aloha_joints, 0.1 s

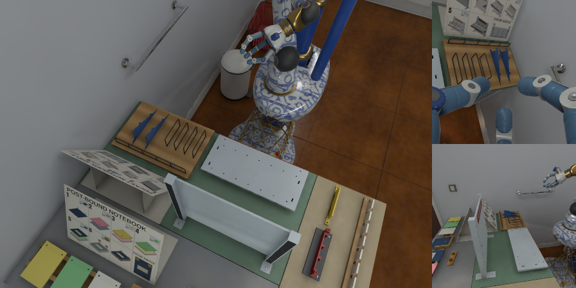R joints -40 -48 -5 133 118 -84 -20, 301 -113 458, 61 -60 -52, -62 -77 15, 33, tips 0 -25 147, 21 13 147, -21 12 147. Torso joints 533. Base. Camera 1087 129 1264, -44 -20 -88, -43 90 1
[-0.693, -0.840, -0.092, 2.319, 2.062, -1.472, -0.346, 0.23, 0.000, -0.025, 0.147, 0.021, 0.013, 0.147, -0.021, 0.012, 0.147, 0.533, 0.000, 0.000, 0.000]

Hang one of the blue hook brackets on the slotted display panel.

[-0.681, -0.808, -0.108, 2.310, 2.039, -1.450, -0.312, 0.23, 0.000, -0.025, 0.147, 0.021, 0.012, 0.147, -0.021, 0.012, 0.146, 0.533, 0.000, 0.000, 0.000]
